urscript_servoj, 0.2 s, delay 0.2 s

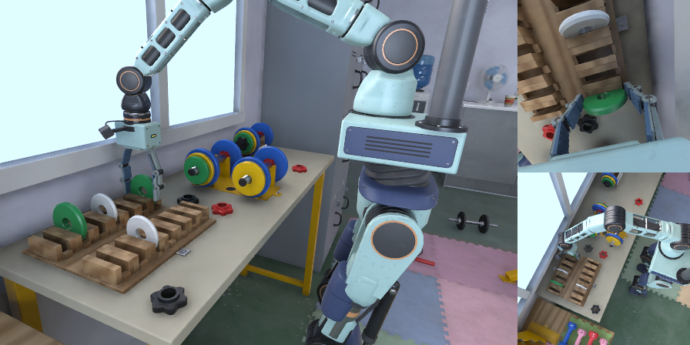R joints -17 62 4 77 -6 42 -64, 586 191 49, 0 -1 -100, 100 -5 0, 89. Torso joints 442. Base. Camera 25 828 377, 33 -89 -31, -93 -36 5
servoj([-0.2882, 1.0779, 0.0720, 1.3472, -0.1019, 0.7255, -1.1252])
rq_move(91)
set_torso([0.442])
set_base([0.000, 0.000, 0.0000])

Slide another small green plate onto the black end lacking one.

servoj([-0.2798, 0.9836, 0.0805, 1.3964, -0.1019, 0.7706, -1.1264])
rq_move(114)
